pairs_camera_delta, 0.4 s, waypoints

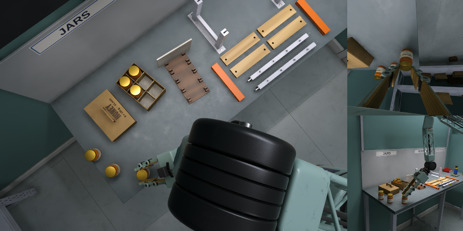R -123 239 987, -66 31 69, 34 93 -10, 44. Camera 1104, 0 -10 -99

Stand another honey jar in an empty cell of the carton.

position x=+0 y=-10 z=-31 rotation rx=+0.0 ry=+0.0 rz=+0.3 grip=-10
